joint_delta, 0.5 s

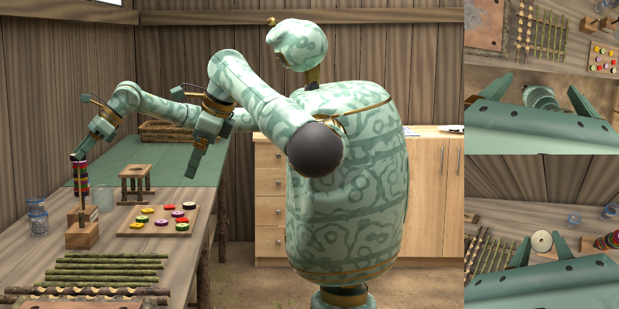R joints 93 19 -62 68 -145 83 -3, 732 -90 264, 62 27 -73, 40 -92 -1, 43. L joints -9 96 59 139 -99 105 22, 350 286 327, 37 -23 -90, -8 -97 21, 110. Torso joints 272. Base. Camera 180 1533 586, 7 -98 -19, -100 -7 -1

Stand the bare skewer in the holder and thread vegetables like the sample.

R415513471515488397556497 L500499500500500500499500
